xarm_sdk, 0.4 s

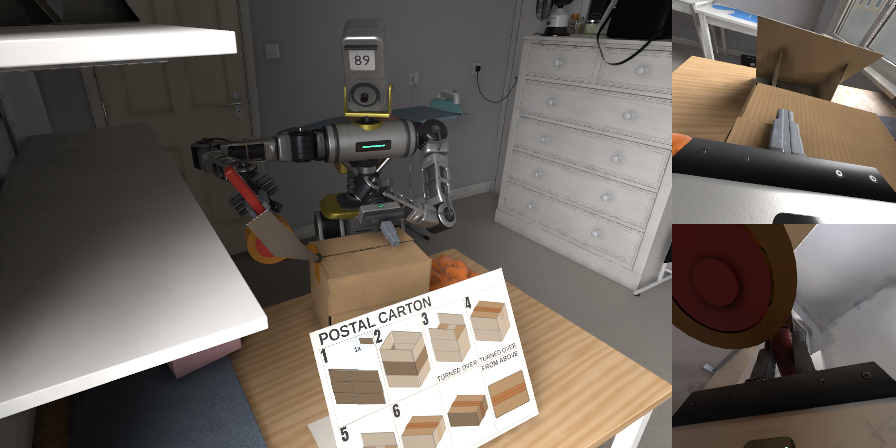R 533 -382 1113, 99 10 -1, -8 86 51, 22. L 489 -53 969, 94 10 -32, 11 -99 4, 0. Base. Camera 1409 -388 1495, -88 18 -44, 21 98 -2
right.set_servo_cartesian([532.6, -381.6, 1113.0, 90.8, 59.3, 96.6])
right.set_gripper_position(169)
left.set_servo_cartesian([489.2, -53.0, 968.6, 173.4, -71.4, 12.7])
left.set_gripper_position(0)
base.move(0.0, 0.0, 0.0)

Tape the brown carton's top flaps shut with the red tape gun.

right.set_servo_cartesian([530.4, -352.0, 1107.7, 90.2, 61.3, 95.9])
right.set_gripper_position(1)
left.set_servo_cartesian([488.9, -53.5, 966.1, 173.6, -70.9, 12.4])
base.move(0.0, -0.1, 0.0)
